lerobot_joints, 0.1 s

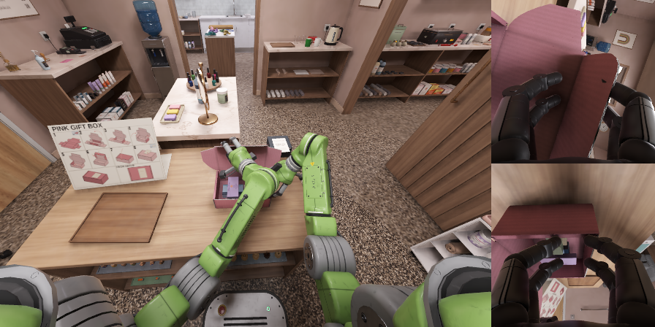R joints 4 -11 79 51 145 158 -57, 501 -99 100, 0 50 -87, -100 -1 0, 30, tips 18 -24 147, 18 22 146, -18 24 146, -18 -23 146. L joints -40 -12 61 74 88 94 34, 599 51 227, 87 41 -25, 14 30 95, 39, tips 18 32 146, 18 -23 145, -18 -26 145, -18 23 145. Torso joints 612. Base. Camera 110 -2 659, 69 -1 -73, -2 -100 0
{"right_j1.pos": 3.7, "right_j2.pos": -11.0, "right_j3.pos": 79.0, "right_j4.pos": 50.5, "right_j5.pos": 145.2, "right_j6.pos": 157.9, "right_j7.pos": -57.0, "right_grip.pos": 24, "right_thumb_x.pos": 18.0, "right_thumb_y.pos": -23.6, "right_thumb_z.pos": 147.0, "right_index_x.pos": 18.4, "right_index_y.pos": 22.4, "right_index_z.pos": 146.2, "right_middle_x.pos": -18.4, "right_middle_y.pos": 23.7, "right_middle_z.pos": 146.2, "right_ring_x.pos": -18.4, "right_ring_y.pos": -23.2, "right_ring_z.pos": 146.4, "left_j1.pos": -39.8, "left_j2.pos": -11.5, "left_j3.pos": 61.0, "left_j4.pos": 74.5, "left_j5.pos": 88.3, "left_j6.pos": 94.1, "left_j7.pos": 34.0, "left_grip.pos": 31, "left_thumb_x.pos": 18.4, "left_thumb_y.pos": 31.8, "left_thumb_z.pos": 145.7, "left_index_x.pos": 18.4, "left_index_y.pos": -22.9, "left_index_z.pos": 144.8, "left_middle_x.pos": -18.4, "left_middle_y.pos": -25.8, "left_middle_z.pos": 144.6, "left_ring_x.pos": -18.4, "left_ring_y.pos": 22.8, "left_ring_z.pos": 144.5, "t1.pos": 611.7, "forward.pos": 0.0, "left.pos": 0.0, "turn_left.pos": 0.0}

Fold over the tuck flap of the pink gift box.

{"right_j1.pos": 3.7, "right_j2.pos": -10.8, "right_j3.pos": 77.5, "right_j4.pos": 51.3, "right_j5.pos": 146.1, "right_j6.pos": 156.9, "right_j7.pos": -56.3, "right_grip.pos": 27, "right_thumb_x.pos": 18.7, "right_thumb_y.pos": -23.3, "right_thumb_z.pos": 147.3, "right_index_x.pos": 18.4, "right_index_y.pos": 27.3, "right_index_z.pos": 148.8, "right_middle_x.pos": -18.4, "right_middle_y.pos": 24.1, "right_middle_z.pos": 146.3, "right_ring_x.pos": -18.4, "right_ring_y.pos": -23.6, "right_ring_z.pos": 146.4, "left_j1.pos": -41.7, "left_j2.pos": -9.7, "left_j3.pos": 56.2, "left_j4.pos": 72.8, "left_j5.pos": 80.1, "left_j6.pos": 93.8, "left_j7.pos": 44.6, "left_grip.pos": 34, "left_thumb_x.pos": 18.4, "left_thumb_y.pos": 32.8, "left_thumb_z.pos": 145.7, "left_index_x.pos": 18.4, "left_index_y.pos": -27.9, "left_index_z.pos": 145.8, "left_middle_x.pos": -18.4, "left_middle_y.pos": -29.8, "left_middle_z.pos": 145.6, "left_ring_x.pos": -18.4, "left_ring_y.pos": 28.8, "left_ring_z.pos": 145.5, "t1.pos": 611.0, "forward.pos": 0.2, "left.pos": 0.1, "turn_left.pos": 0.0}
